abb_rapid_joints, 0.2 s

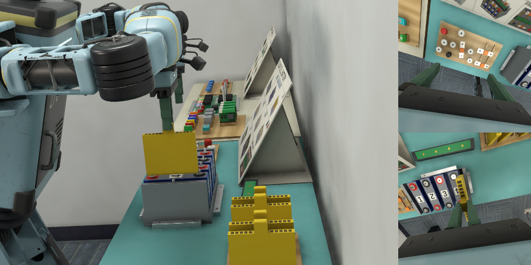R joints 106 38 -84 124 95 -95 -87, 360 -128 236, 0 0 -100, -11 -99 0, 13. L joints 112 71 -96 124 -88 89 -128, 375 333 205, 0 1 -100, 0 -100 -1, 110. Torso joints 484. Base. Camera 440 -1474 572, -1 97 -26, 100 -1 -9
T_ROB_R: MoveAbsJ [106.4,37.6,-83.8,124.0,94.5,-95.2,-87.2], vmax, fine, tool0;
T_ROB_R: g_MoveTo 13.3;
T_ROB_L: MoveAbsJ [112.1,71.4,-96.3,124.1,-88.3,89.1,-127.5], vmax, fine, tool0;
T_ROB_L: g_MoveTo 110.0;
Set_torso [484.2];
Set_base [0.0,0.0,0.0];

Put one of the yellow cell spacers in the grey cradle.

T_ROB_R: MoveAbsJ [105.5,37.8,-84.3,123.9,93.3,-94.7,-87.6], vmax, fine, tool0;
T_ROB_R: g_MoveTo 8.9;
